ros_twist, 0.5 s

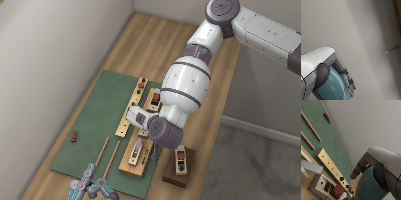R 631 -151 120, 6 -65 -76, 99 -5 12, 33, tips 21 21 153, 22 94 154, 9 54 93. L 602 224 431, 34 -92 18, -94 -34 0, 0, tips 29 -54 100, 26 -60 154, 8 -54 93. Base. Camera 369 444 1130, 22 -54 -81, -92 -38 1

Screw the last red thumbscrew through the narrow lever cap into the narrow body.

right_twist: {linear: {x: 0.089, y: -0.174, z: 0.057}, angular: {x: 0.63, y: 0.14, z: 0.14}}
right_gripper: {position: 0.035}
right_thumb: {thumb_x: 0.000, thumb_y: 0.000, thumb_z: 0.000}
right_index: {index_x: 0.000, index_y: 0.000, index_z: 0.000}
right_middle: {middle_x: 0.000, middle_y: 0.000, middle_z: 0.000}
left_twist: {linear: {x: 0.000, y: 0.000, z: 0.000}, angular: {x: 0.00, y: 0.00, z: 0.00}}
left_gripper: {position: 0.000}
left_thumb: {thumb_x: 0.000, thumb_y: 0.000, thumb_z: 0.000}
left_index: {index_x: 0.000, index_y: 0.000, index_z: 0.000}
left_middle: {middle_x: 0.000, middle_y: 0.000, middle_z: 0.000}
cmd_vel: {linear: {x: 0.000, y: 0.000}, angular: {z: 0.000}}
